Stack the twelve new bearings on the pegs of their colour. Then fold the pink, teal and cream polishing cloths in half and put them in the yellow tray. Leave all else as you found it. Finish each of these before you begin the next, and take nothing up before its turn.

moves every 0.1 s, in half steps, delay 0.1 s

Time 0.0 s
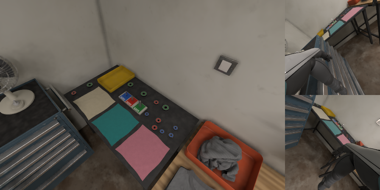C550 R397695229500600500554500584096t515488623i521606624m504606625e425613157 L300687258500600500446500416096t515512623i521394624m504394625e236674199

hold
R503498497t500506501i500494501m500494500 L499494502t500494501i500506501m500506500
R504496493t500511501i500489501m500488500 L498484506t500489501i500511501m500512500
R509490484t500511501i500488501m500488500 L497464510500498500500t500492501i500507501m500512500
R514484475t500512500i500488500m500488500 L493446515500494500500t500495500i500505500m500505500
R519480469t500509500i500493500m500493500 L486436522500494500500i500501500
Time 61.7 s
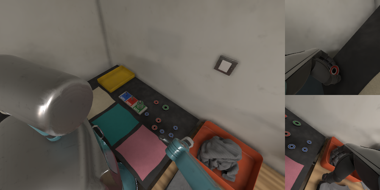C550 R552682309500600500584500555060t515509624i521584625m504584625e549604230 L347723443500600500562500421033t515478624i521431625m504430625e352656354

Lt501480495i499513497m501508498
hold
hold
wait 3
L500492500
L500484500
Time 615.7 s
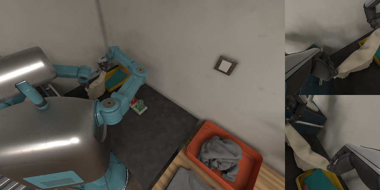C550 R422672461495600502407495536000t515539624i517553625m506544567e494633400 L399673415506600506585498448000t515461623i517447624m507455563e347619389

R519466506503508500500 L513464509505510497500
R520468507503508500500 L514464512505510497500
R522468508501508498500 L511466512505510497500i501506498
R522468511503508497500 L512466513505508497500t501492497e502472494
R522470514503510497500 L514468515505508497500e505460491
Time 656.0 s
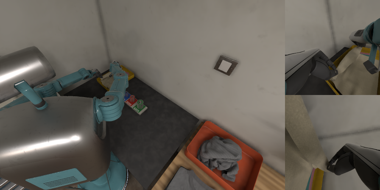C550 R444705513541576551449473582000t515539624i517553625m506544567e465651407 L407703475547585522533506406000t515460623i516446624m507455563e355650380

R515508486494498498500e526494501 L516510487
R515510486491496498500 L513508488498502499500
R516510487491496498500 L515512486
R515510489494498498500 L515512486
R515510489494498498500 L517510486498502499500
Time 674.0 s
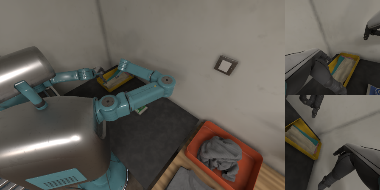C550 R474663448533588533459482590069t515489624i515603624m506543574e529625370 L428670439538589526525517405067t515510623i515400625m506456574e344636384

hold
hold
R500500500
hold
hold
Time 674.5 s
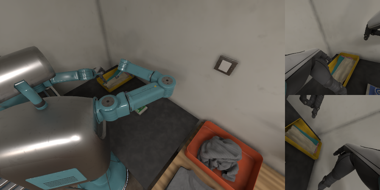C550 R474663448533589532459482590068t515489624i515603624m506543574e529625370 L428670439539589526525517405067t515510623i515400625m506456574e345636384

hold
hold
hold
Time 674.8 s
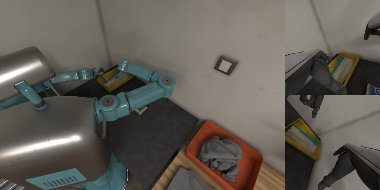C550 R474663448533589532459482590068t515489624i515603624m506543574e529625370 L428670439539589526525517405067t515510623i515400625m506456574e345636384

hold
hold
hold
hold
hold
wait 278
done
